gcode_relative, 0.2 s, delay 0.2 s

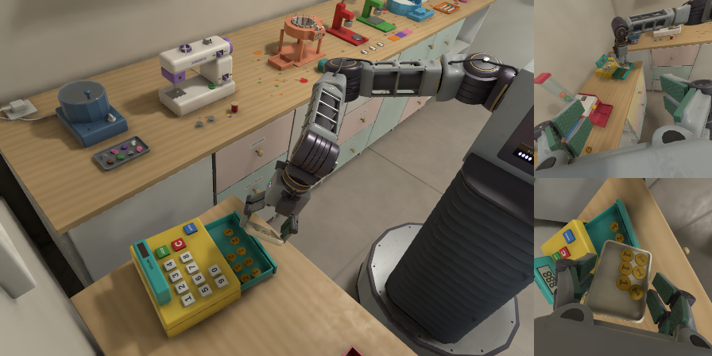R 687 -386 149, 29 -19 -94, -57 75 -33, 89. L 458 81 383, 39 -79 -47, -90 -44 -1, 112. Camera 1072 -66 818, -53 -45 -72, -71 70 8

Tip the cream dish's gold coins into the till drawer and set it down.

T1 G91 G1 X8.2 Y-14.1 Z1.8 A3.5 B-0.6 C-4.6 S79.7
T2 G91 G1 X0.0 Y-0.1 Z0.0
